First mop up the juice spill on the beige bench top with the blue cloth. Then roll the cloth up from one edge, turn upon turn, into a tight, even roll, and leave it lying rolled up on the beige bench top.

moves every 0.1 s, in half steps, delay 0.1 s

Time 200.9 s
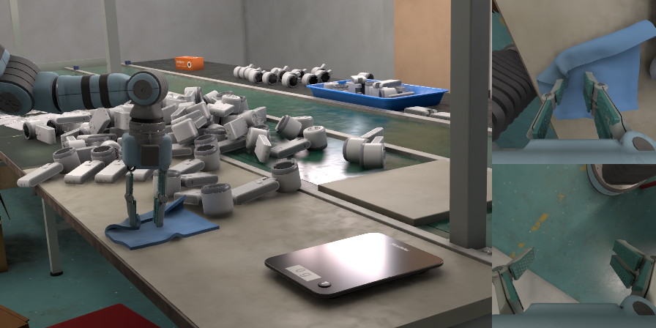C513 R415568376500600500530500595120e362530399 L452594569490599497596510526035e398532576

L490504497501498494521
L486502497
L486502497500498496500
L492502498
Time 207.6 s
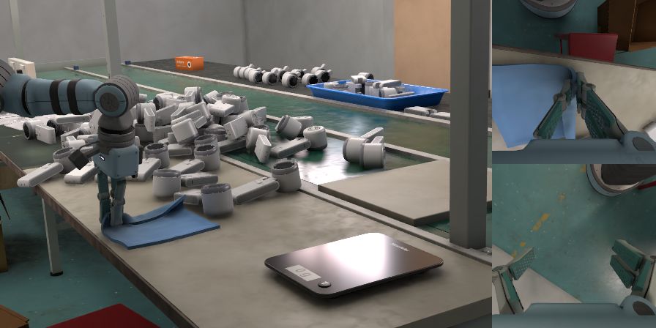C513 R414561376500600500530500595120e362523399 L437593572481595525442469575006e389532569

L507494488537500525500
L508496486535500524500
L510496487534500526500
L510496485530502521507
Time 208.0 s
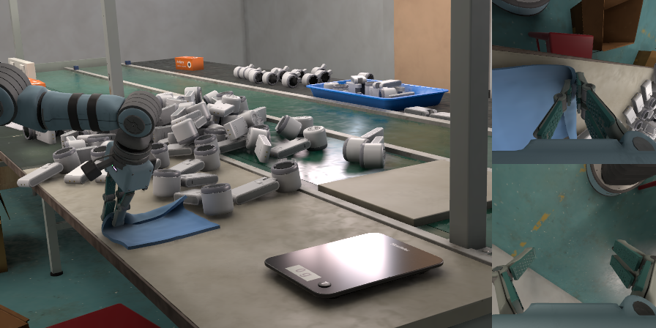C513 R414561376500600500530500595120e362523399 L439593570462579548451439563006e401532551

L510494485509502505500
L510494485484502487514
L510496487470500476500
L510498487466500474510
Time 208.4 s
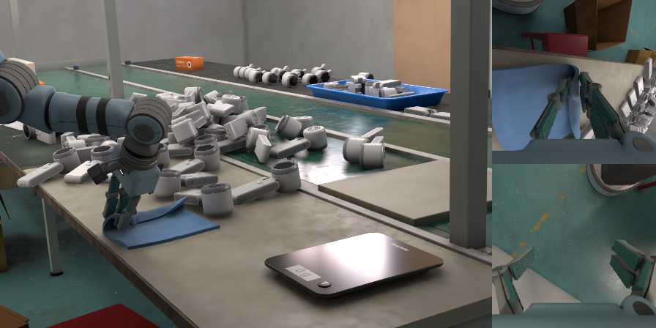C513 R414561376500600500530500595120e362523399 L441592567468585542448447567021e401533552

L510500485466500474500
L511502483467500477513
L511500483467500477500
L510498485469500478500
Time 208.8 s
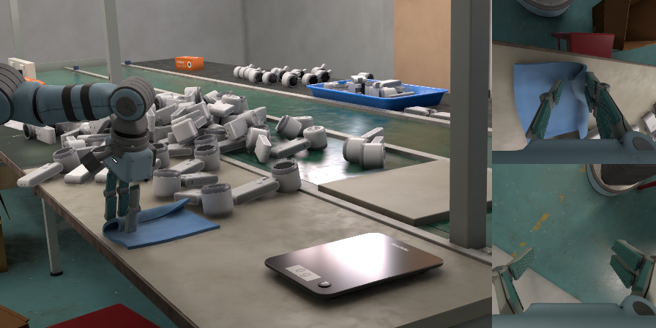C513 R414561376500600500530500595120e362523399 L444592563485596522442474577042e393533563

L508498490480500487500
hold
hold
hold
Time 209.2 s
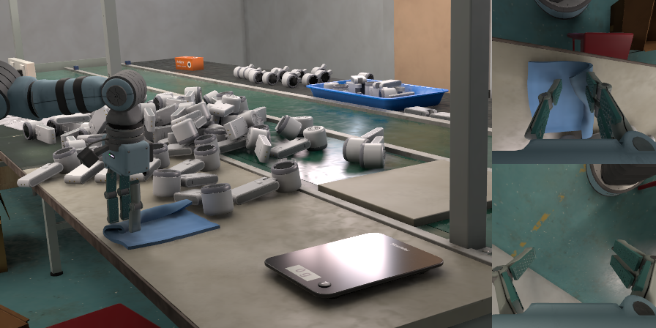C513 R414561376500600500530500595120e362523399 L445591562490599513440484579042e391533567

hold
L497486501497500498503
L502472505492500493504
L516466529489500491500
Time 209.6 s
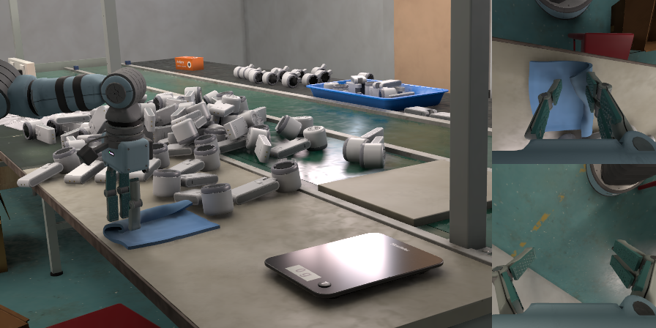C513 R414561376500600500530500595120e362523399 L445588563494599510440488579046e390532570

L533468555485500490500
L548476570484500491500
L552486575489500491500
L549496568494500494500
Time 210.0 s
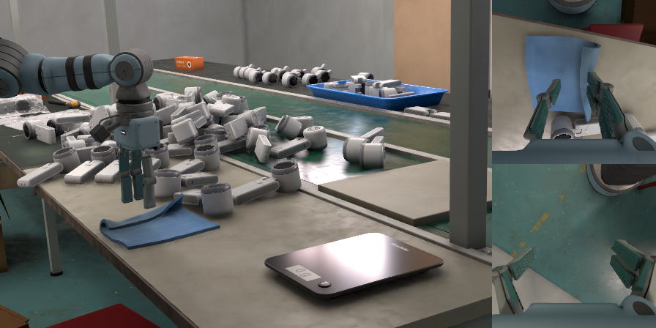C513 R414561376500600500530500595120e362523399 L454584577499600501439499580046e394523582

L542500556
L525500532
R500500500 L509500512
hold
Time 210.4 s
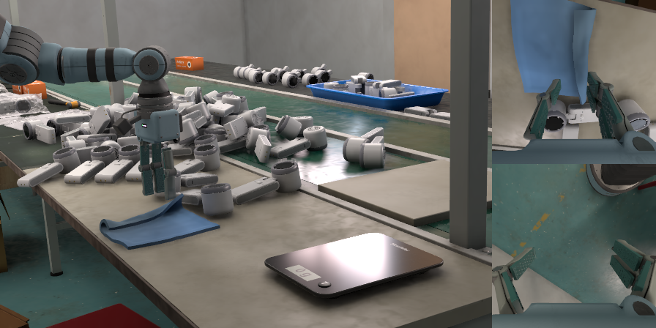C513 R415561376500600500530500595120e362523399 L459584583499600500439500580046e399519582

hold
L471468491501498498497
L446442482500498500497
L451452484
